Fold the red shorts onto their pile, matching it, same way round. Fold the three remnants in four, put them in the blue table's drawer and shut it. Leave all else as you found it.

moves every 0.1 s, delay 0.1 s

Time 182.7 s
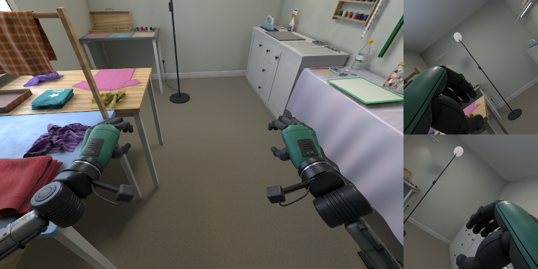C540 R551583342492562578493422562044t515517624i521577626m504576626r488577622l473579609e595598219 L451583342508562578494578438028t515475624i521432625m504432625r488431622l473429609e386577229 E500532

B539480503
B541479503
B542478503
B544477504
B545477504
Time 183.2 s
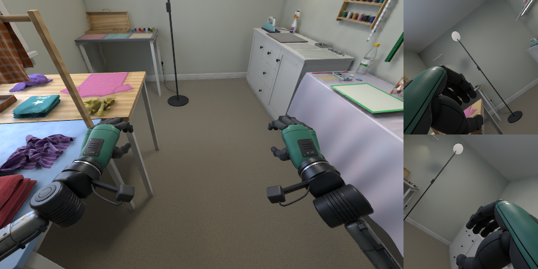C540 R551583342492562578493422562044t515517624i521577626m504576626r488577622l473579609e597598221 L451583342508562578494578438028t515475624i521432625m504432625r488431622l473429609e387577231 E500532

B546477504
B547476504
B548475504
B548476503
B548476503
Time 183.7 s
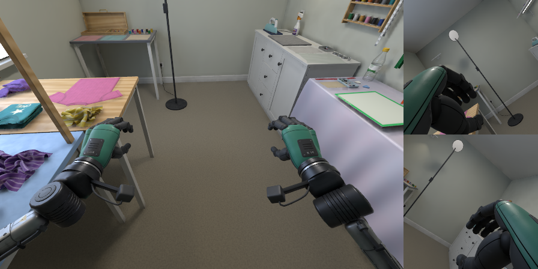C540 R551583342492562578493422562044t515517624i521577626m504576626r488577622l473579609e595598219 L451583342508563578494578438028t515475624i521432625m504432625r488431622l473429609e386577228 E500532

B547476504
B546476504
B546476504
B546477504
B544477504
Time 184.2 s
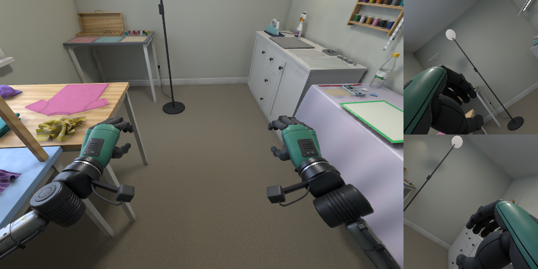C540 R551583342492562578493422562044t515517624i521577626m504576626r488577622l473579609e595598219 L451583342508563578494578438028t515475624i521432625m504432625r488431622l473429609e386577228 E500532

B542478503
B541479503
B540480503
B537481503
B535482503
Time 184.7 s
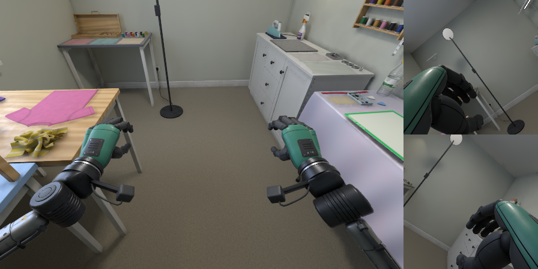C540 R551583342492562578493422562044t515517624i521577626m504576626r488577622l473579609e595598219 L451583342508563578494578438028t515475624i521432625m504432625r488431622l473429609e385577228 E500532

B533483503
B530485503
B527486502
B524487502
B521489502
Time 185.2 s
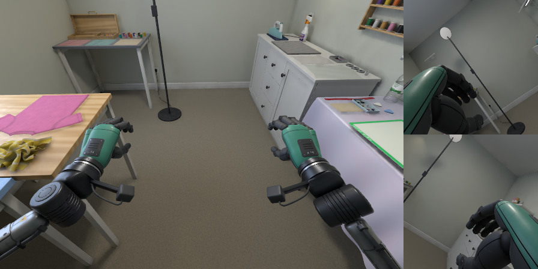C540 R551583342492562578494422562044t515517624i521577626m504576626r488577622l473579609e595598218 L451583342508563578494578438028t515475624i521432625m504432625r488431622l473429609e385577228 E500532

B518491501
B516492501
B512494501
B509496501
B505497500
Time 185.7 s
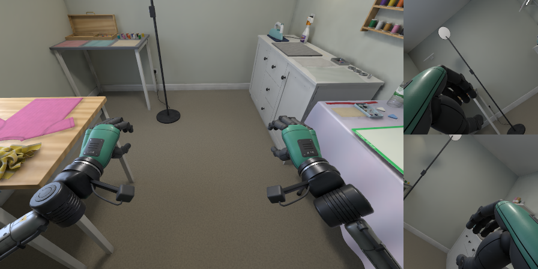C540 R551583342492562578493422562044t515517624i521577626m504576626r488577622l473579609e595598218 L451583342508563578494578438028t515475624i521432625m504432625r488431622l473429609e385577228 E500532

hold
B501499500
B503500501
B506499502
B508498503
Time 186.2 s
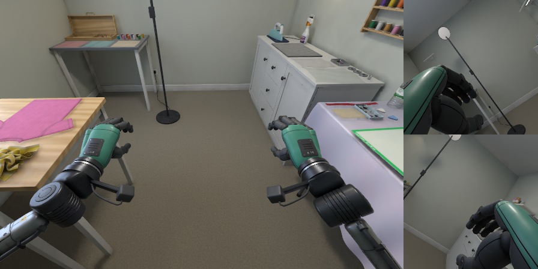C540 R551582342492562578493422562044t515517624i521577626m504576626r488577622l473579609e595598219 L451583342508562578494578438028t515475624i521432625m504432625r488431622l473429609e385577229 E500532

B511497504
B513497505
B515497505
B516497506
B519496506
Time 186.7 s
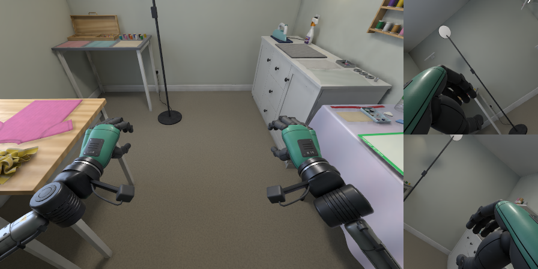C540 R551583342492562578494422562044t515517624i521577626m504576626r488577622l473579609e595598219 L451583342508563578494578438028t515475624i521432625m504432625r488431622l473429609e385577228 E500532

B521496507
B523495508
B525494509
B527494510
B529494510
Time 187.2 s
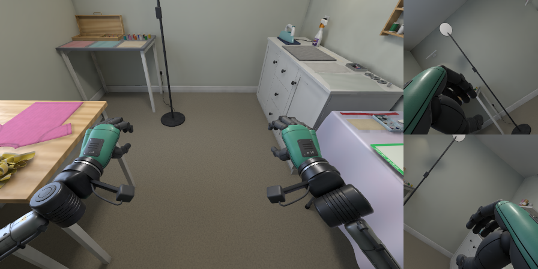C540 R551583342492562578493422562044t515517624i521577626m504576626r488577622l473579609e595598219 L451583342508563578494578438028t515475624i521432625m504432625r488431622l473429609e386577228 E500532

B531494511
B532493512
B534493512
B536492512
B537492513
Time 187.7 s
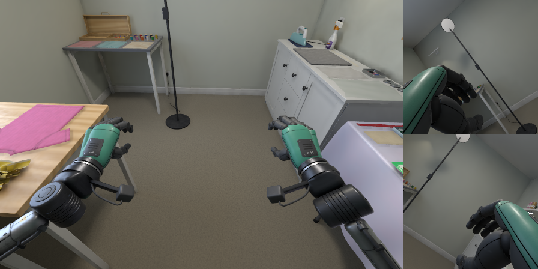C540 R551583342492562578493422562044t515517624i521577626m504576626r488577622l473579609e595598219 L451583342508563578494578438028t515475624i521432625m504432625r488431622l473429609e386577228 E500532

B539492514
B540492514
B541492515
B542491515
B544491515
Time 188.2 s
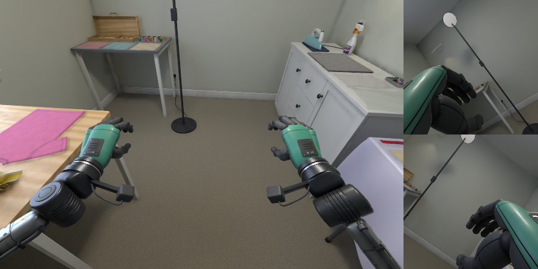C540 R551583342492562578493422562044t515517624i521577626m504576626r488577622l473579609e595598219 L451583342508563578494578438028t515475624i521432625m504432625r488431622l473429609e385577228 E500532

B545491515
B546491516
B546490517
B547490517
B547490517
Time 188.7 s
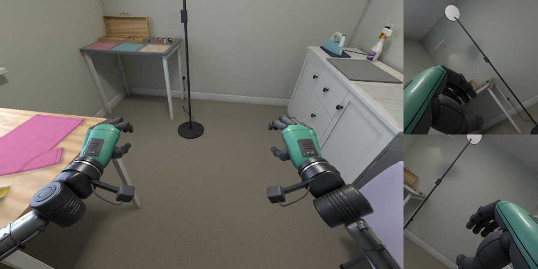C540 R551583342492562578493422562044t515517624i521577626m504576626r488577622l473579609e595598218 L451583342508563578494578438028t515475624i521432625m504432625r488431622l473429609e386577228 E500532

B548490517
B548490517
B548490517
B548490517
B549490517
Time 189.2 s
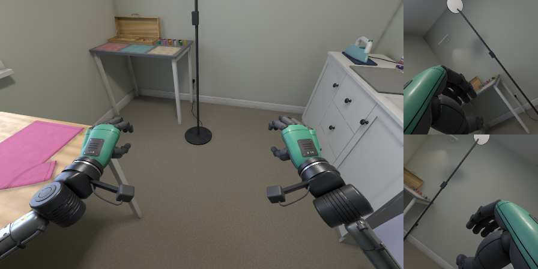C540 R551583342492562578493422562044t515517624i521577626m504576626r488577622l473579609e595598218 L451583342508563578494578438028t515475624i521432625m504432625r488431622l473429609e385577228 E500532

B549490517
B548490517
B548490517
B548490516
B547490516
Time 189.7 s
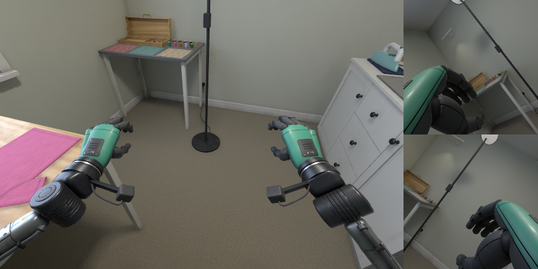C540 R551583342492562578493422562044t515517624i521577626m504576626r488577622l473579609e595598219 L451583342508563578494578438028t515475624i521432625m504432625r488431622l473429609e385577228 E500532

B546491516
B545491517
B545491516
B544491515
B543491515
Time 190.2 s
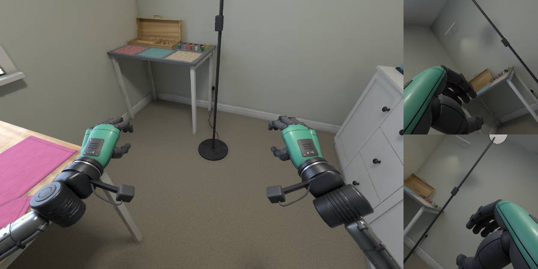C540 R551583342492562578493422562044t515517624i521577626m504576626r488577622l473579609e595598219 L451583342508563578494578438028t515475624i521432625m504432625r488431622l473429609e386577228 E500532

B541491515
R500499499 B540491514
B539492514
B538492513
B536493513
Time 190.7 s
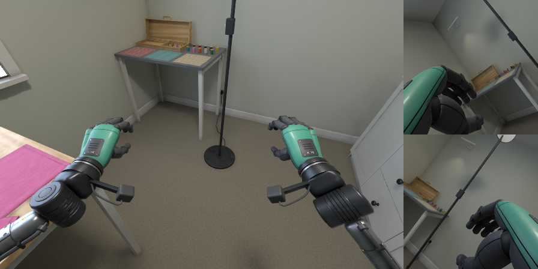C540 R551583342492562578494422562044t515517624i521577626m504576626r488577622l473579609e595598219 L451583342508563578494578438028t515475624i521432625m504432625r488431622l473429609e385577228 E500532

B534493512
B533493512
B531493511
B529494510
B527494509
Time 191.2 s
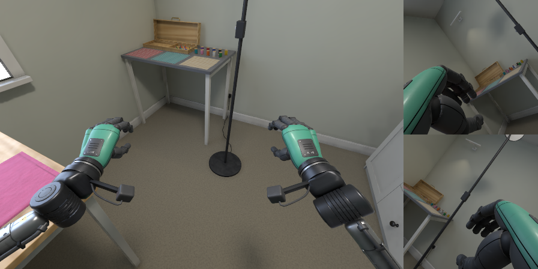C540 R551583342492562578493422562044t515517624i521577626m504576626r488577622l473579609e595598218 L451583342508563578494578438028t515475624i521432625m504432625r488431622l473429609e385577228 E500532

B526494509
B524495509
B522496508
B519496507
B517496506
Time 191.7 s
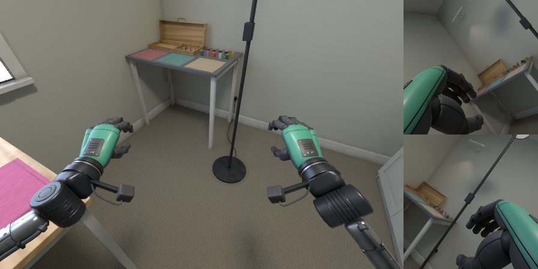C540 R551583342492562578494422562044t515517624i521577626m504576626r488577622l473579609e595598218 L451583342508563578494578438028t515475624i521432625m504432625r488431622l473429609e385577228 E500532

B515497505
B513497504
B510498504
B508498503
B506499502
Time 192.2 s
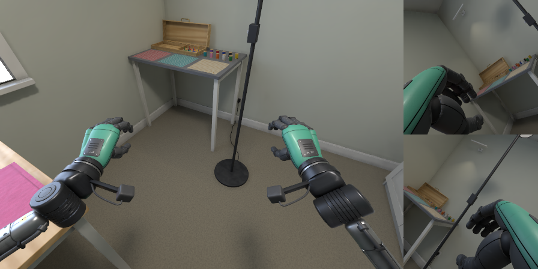C540 R551583342492562578493422562044t515517624i521577626m504576626r488577622l473579609e595598218 L451583342508563578494578438028t515475624i521432625m504432625r488431622l473429609e385577228 E500532

B504499501
hold
hold
hold
hold
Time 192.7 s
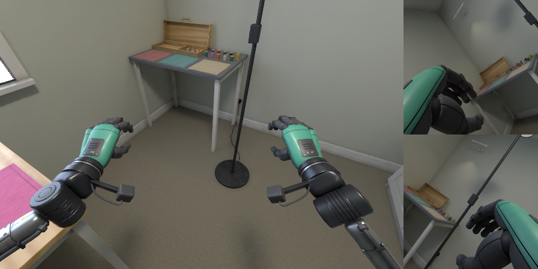C540 R551583342492562578493422562044t515517624i521577626m504576626r488577622l473579609e595598218 L451583342508563578494578438028t515475624i521432625m504432625r488431622l473429609e385577228 E500532

hold
hold
B501499501
B505498504
B510495507
B515492511
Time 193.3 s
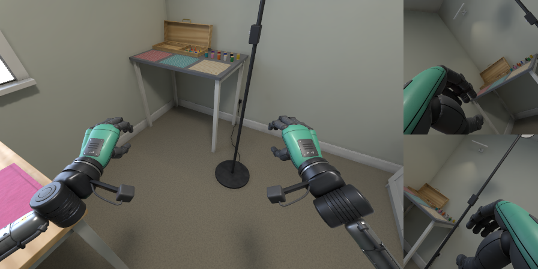C540 R551582342492562578493422562044t515517624i521577626m504576626r488577622l473579609e595598219 L451583342508562578494578438028t515475624i521432625m504432625r488431622l473429609e386577229 E500532

B521490515
B526488519
B530486522
B533484525
B537482528
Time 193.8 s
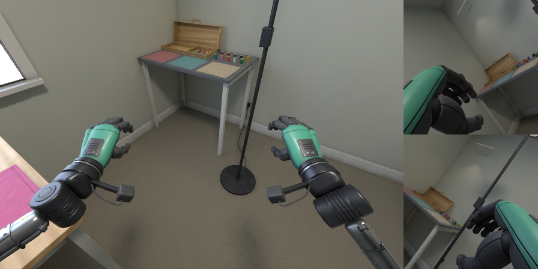C540 R551583342492562578493422562044t515517624i521577626m504576626r488577622l473579609e595598219 L451583342508562578494578438028t515475624i521432625m504432625r488431622l473429609e386577229 E500532

B540481530
B542480531
B544479533
B545479534
B546479534
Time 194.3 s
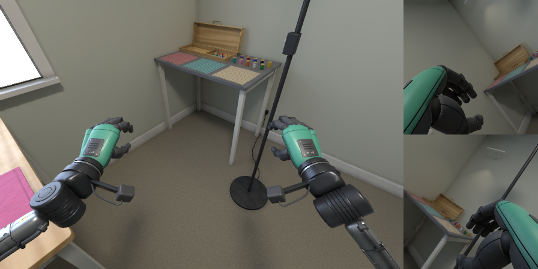C540 R551583342492562578493422562044t515517624i521577626m504576626r488577622l473579609e595598219 L451583342508563578494578438028t515475624i521432625m504432625r488431622l473429609e386577228 E500532

B546478534
B545479534
B543480532
B541480530
B539481529
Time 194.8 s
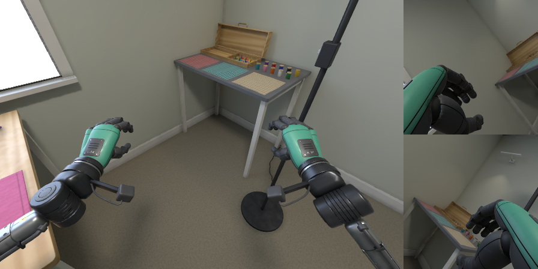C540 R551583342492562578494422562044t515517624i521577626m504576626r488577622l473579609e595598218 L451583342508563578494578438028t515475624i521432625m504432625r488431622l473429609e385577228 E500532

B536483527
B532485524
B528487521
B523489517
B518491514
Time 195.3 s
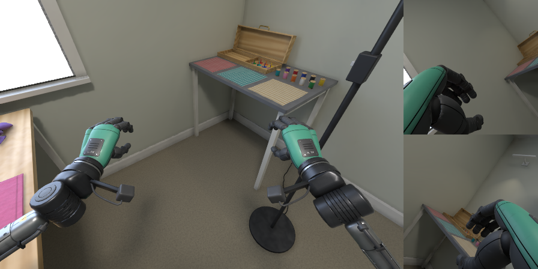C541 R551583342492562578494422562044t515517624i521577626m504576626r488577622l473579609e595598218 L451583342508563578494578438028t515475624i521432625m504432625r488431622l473429609e385577228 E500532

B513493510
B508496506
B503498502
B503499501
B507500502
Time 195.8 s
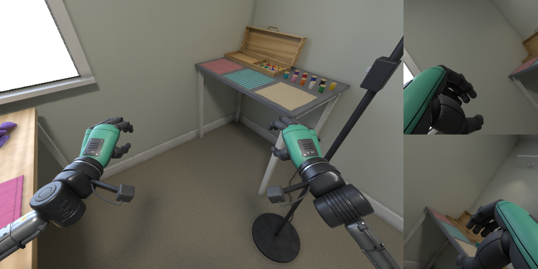C541 R551583342492562578494422562044t515517624i521577626m504576626r488577622l473579609e595598218 L451583342508563578494578438028t515475624i521432625m504432625r488431622l473429609e385577228 E500532

B512499504
B516498505
B520498507
B525498508
B528497509
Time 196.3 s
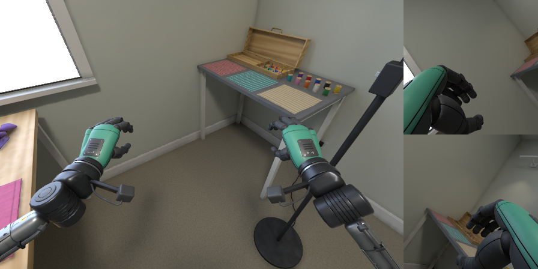C540 R551583342492562578494422562044t515517624i521577626m504576626r488577622l473579609e595598219 L451583342508563578494578438028t515475624i521432625m504432625r488431622l473429609e385577228 E500532

B531497510
B535497512
B538497513
B540497513
B542496514
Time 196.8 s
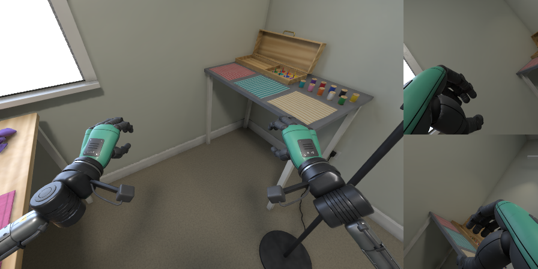C540 R551583342492562578494422562044t515517624i521577626m504576626r488577622l473579609e595598219 L451583342508562578494578438028t515475624i521432625m504432625r488431622l473429609e385577229 E500532

B544496514
B545496515
B546496515
B546496515
B545496515
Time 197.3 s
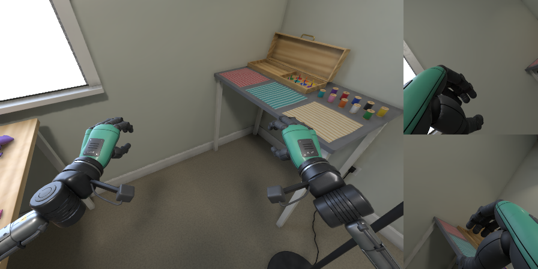C540 R551583342492562578494422562044t515517624i521577626m504576626r488577622l473579609e595598219 L451583342508563578494578438028t515475624i521432625m504432625r488431622l473429609e385577228 E500532

B545496515
B544496514
B542497513
B540497513
B537497513
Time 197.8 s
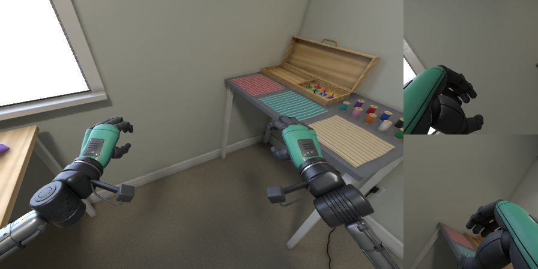C540 R551583342492562578494422562044t515517624i521577626m504576626r488577622l473579609e595598218 L451583342508563578494578438028t515475624i521432625m504432625r488431622l473429609e385577228 E500532

B534497512
B531497510
B528497509
B524497508
B520498506
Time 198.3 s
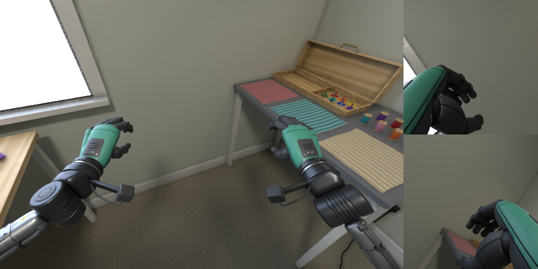C540 R551583342492562578493422562044t515517624i521577626m504576626r488577622l473579609e595598218 L451583342508563578494578438028t515475624i521432625m504432625r488431622l473429609e385577228 E500532

B515499505
B511499504
B507499502
hold
B503501496
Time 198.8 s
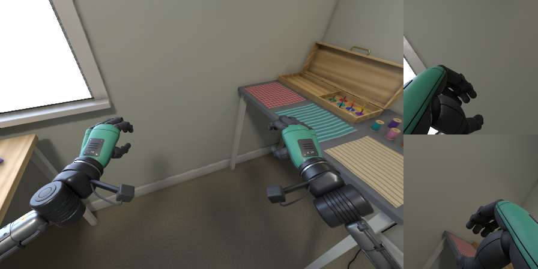C540 R551583342492562578493422562044t515517624i521577626m504576626r488577622l473579609e595598218 L451583342508563578494578438028t515475624i521432625m504432625r488431622l473429609e386577228 E500532

B508503490
B514505483
B520506477
B525507471
B529508466
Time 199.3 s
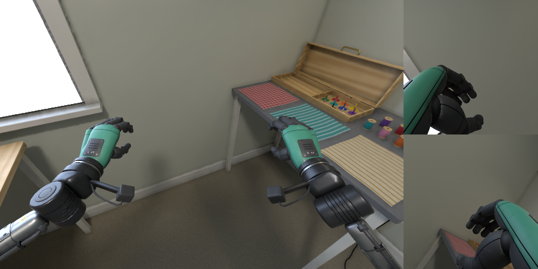C540 R551582342492562578493422562044t515517624i521577626m504576626r488577622l473579609e595598219 L451583342508562578494578438028t515475624i521432625m504432625r488431622l473429609e386577229 E500532

B533509461
B536510456
B539511453
B542512450
B544512448
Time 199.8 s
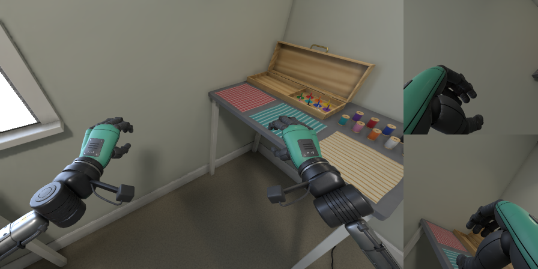C540 R551582342492562578493422562044t515517624i521577626m504576626r488577622l473579609e595598219 L451583342508562578494578438028t515475624i521432625m504432625r488431622l473429609e386577229 E500532

B545512447
B545512446
B545512446
B544512448
B543512450
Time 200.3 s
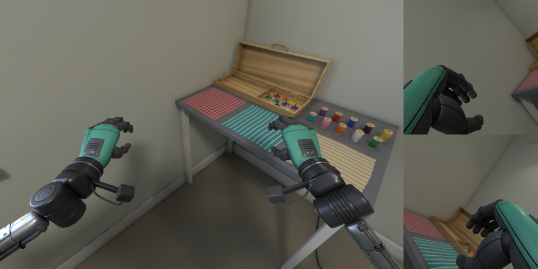C540 R551583342492562578493422562044t515517624i521577626m504576626r488577622l473579609e595598218 L451583342508563578494578438028t515475624i521432625m504432625r488431622l473429609e386577228 E500532

B541511452
B537510455
B534509460
B530509464
B525508469
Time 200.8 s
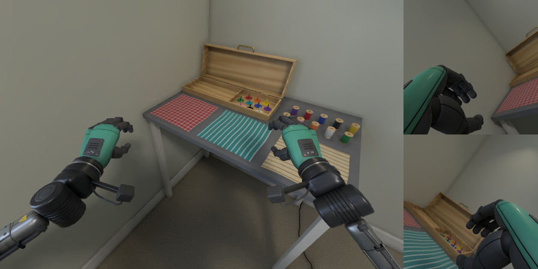C540 R551583342492562578493422562044t515517624i521577626m504576626r488577622l473579609e595598218 L451583342508563578494578438028t515475624i521432625m504432625r488431622l473429609e386577228 E500532

B520506475
B516505482
B511503488
B505502494
hold
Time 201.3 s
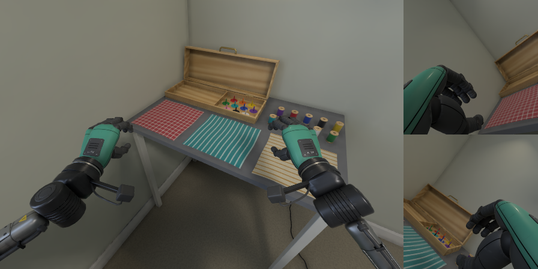C540 R551583342492562578493422562044t515517624i521577626m504576626r488577622l473579609e595598218 L451583342508563578494578438028t515475624i521432625m504432625r488431622l473429609e386577228 E500532

hold
hold
hold
hold
hold
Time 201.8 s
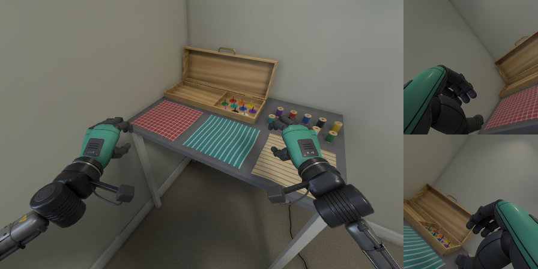C540 R551583342492562578493422562044t515517624i521577626m504576626r488577622l473579609e595598219 L451583342508563578494578438028t515475624i521432625m504432625r488431622l473429609e386577228 E500532

hold
B500500499
B503502492
B507505480
B512509467
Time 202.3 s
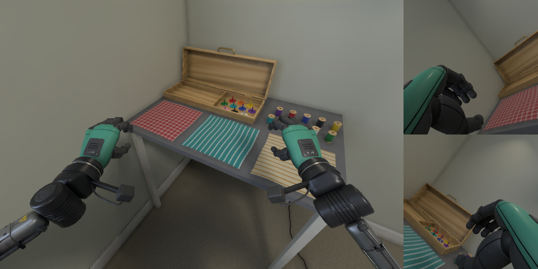C540 R551582342492562578494422562044t515517624i521577626m504576626r488577622l473579609e595598219 L451583342508562578494578438028t515475624i521432625m504432625r488431622l473429609e385577229 E500532

B516511457
B519513447
B522515438
B525517431
B527518427
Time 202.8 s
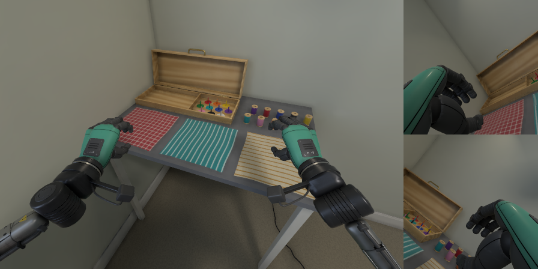C540 R551583342492562578494422562044t515517624i521577626m504576626r488577622l473579609e595598219 L451583342508562578494578438028t515475624i521432625m504432625r488431622l473429609e385577229 E500532

B528518424
B528518423
B528518425
B526517429
B524515435
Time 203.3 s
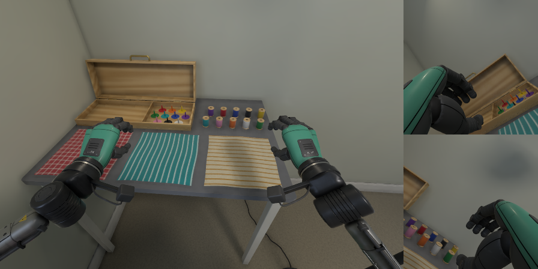C540 R551583342492562578493422562044t515517624i521577626m504576626r488577622l473579609e595598218 L451583342508563578494578438028t515475624i521432625m504432625r488431622l473429609e386577228 E500532

B521514442
B517512451
B513510462
B510507474
B505504486
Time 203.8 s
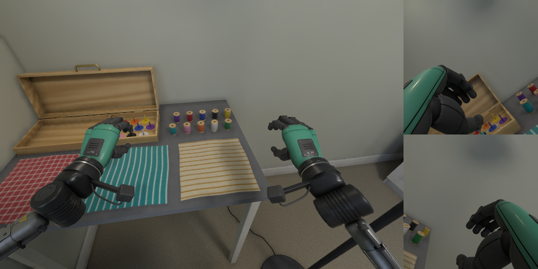C540 R551583342492562578493422562044t515517624i521577626m504576626r488577622l473579609e596598218 L451583342508563578494578438028t515475624i521432625m504432625r488431622l473429609e386577228 E500532

hold
hold
hold
hold
hold
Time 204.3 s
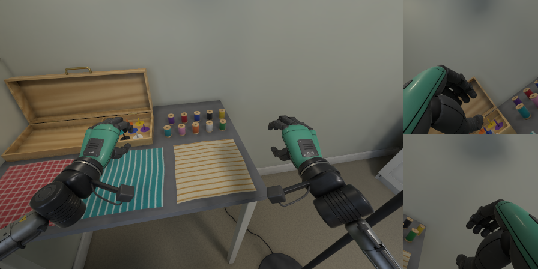C540 R551583342492562578493422562044t515517624i521577626m504576626r488577622l473579609e595598219 L451583342508562578494578438028t515475624i521432625m504432625r488431622l473429609e385577229 E500532

hold
hold
hold
R493505513494498500500t500505501i500494500m500495500r500495500l500495500 L511505510494498499500
R486511527488496500500 L522511520488496497500
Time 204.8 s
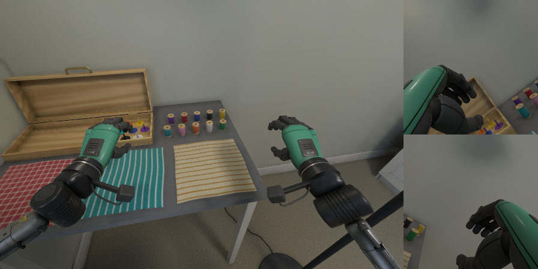C540 R551583342492562578493422562044t515517624i521577626m504576626r488577622l473579609e595598219 L451583342508563578494578438028t515475624i521432625m504432625r488431622l473429609e385577228 E500532

R485514533485495500500t500505500m500495500r500495500l500495500 L528513525485496497500
R484513532484495501500t500505500i500496500m500496500r500496500l500496500 L528514524485497497500
R484512531485495501500t501509498i500495499m500497499r500497500 L528512522486497497500
R483512531485495501500t500502500i500498500m500498500 L527512521486496497500
R483513531485495500500t500505499i500496499m500498499 L527512522486496496500
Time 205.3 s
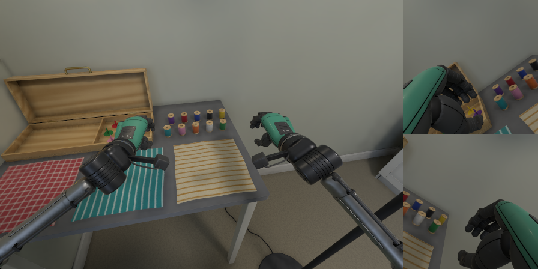C540 R543590357486580558489440579029t515525624i521569625m504569625r488570622l473572609e599593243 L465590353507580560502560420028t515475624i521432625m504432625r488431622l473429609e400587249 E500532

R484513532485495500500t500498500i500501500m499500500 L527513523486496496500
R484513532485495501500 L527513523485496497500
R484513531486496501500 L525513523486497497500e534495532
R488516528486497499500 L515516522486499498500e524491526
R493520525485497497500 L502520522485501498500
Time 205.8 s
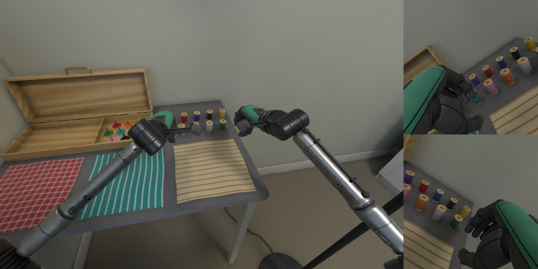C540 R534598373481593532482464592027t515526624i521568625m504568625r488569622l473571609e590587266 L480598365508593537511536407028t515475624i521432625m504432625r488431622l473429609e420589267 E500532

R495522523485498496500 L496522522485501498500
R495523523486498496500 L495523523486501498500
R496523523486498496500 L495523524486502499500
R496521521487499496500 L496521522486502499500
R497512513492499498500 L498512512491501499500
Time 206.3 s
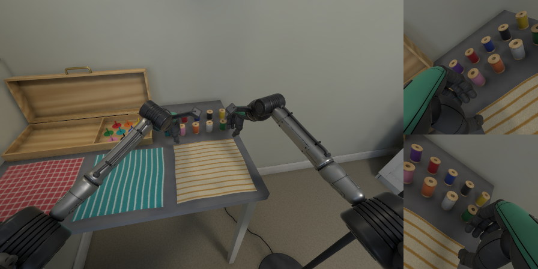C540 R531611385486599504476493597028t515526624i521568625m503568625r488569622l473571609e576576283 L479611376511599509509508401028t515475624i521432625m504432625r488431622l473429609e429583278 E500532

R499503504 L499504503
R501499499
hold
hold
hold
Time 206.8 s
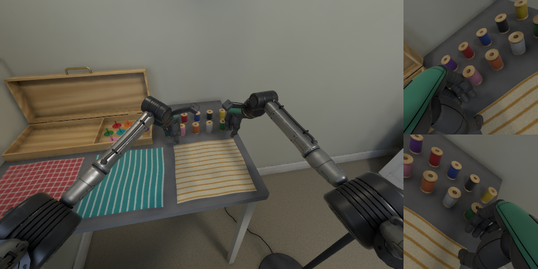C540 R531614388488599497475500597028t515526624i521568625m503568625r488569622l473571609e570572287 L479614379512599501508500400028t515475624i521432625m504432625r488431622l473429609e433580282 E500532

R500511496 L500510496
R500520491 L500519491
R500519493 L500519492
R500511498 L500512497
R500508500 L500508500
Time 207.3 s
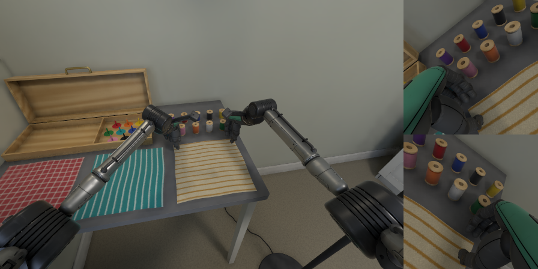C540 R531620386488599497475500597028t515526624i521568625m503568625r488569622l473571609e571575285 L479620377512599501509500400028t515475624i521432625m504432625r488431622l473429609e432583279 E500532

R500506500 L500505501
L500503500
Rt500500501m501500501
Lm500498501
hold
